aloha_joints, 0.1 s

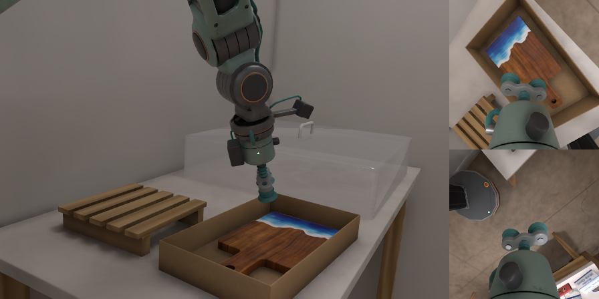R joints 144 1 52 80 52 -57 66, 544 -11 336, 6 13 -99, 94 32 10, 40. L joints 132 -8 -41 109 -32 -8 157, 550 432 117, 31 16 -94, -23 -94 -23, 40. Torso joints 567. Camera 315 -198 327, 24 95 -21, 97 -23 5
[2.299, -0.138, -0.718, 1.900, -0.554, -0.144, 2.739, 1.00, 2.518, 0.019, 0.911, 1.390, 0.906, -1.001, 1.156, 1.00, 0.567]

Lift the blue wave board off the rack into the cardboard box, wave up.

[2.422, -0.155, -0.686, 2.027, -0.501, -0.115, 2.679, 1.00, 2.517, 0.017, 0.910, 1.387, 0.905, -1.002, 1.155, 1.00, 0.566]
